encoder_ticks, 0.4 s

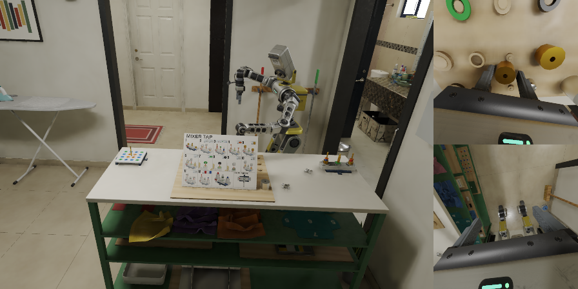R joints 108 13 -87 90 108 -97 79, 405 7 263, 0 0 -100, 0 -100 0, 110. L joints 45 59 -34 62 64 -93 60, 461 530 32, 0 0 -100, 93 -37 0, 49. Torso joints 443. Base. Camera 749 2144 927, -8 -89 -44, -100 7 3
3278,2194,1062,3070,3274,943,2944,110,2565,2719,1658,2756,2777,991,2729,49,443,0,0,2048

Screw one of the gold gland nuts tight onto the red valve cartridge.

3278,2193,1062,3069,3274,943,2944,110,2566,2718,1658,2754,2776,990,2728,32,443,0,0,2048
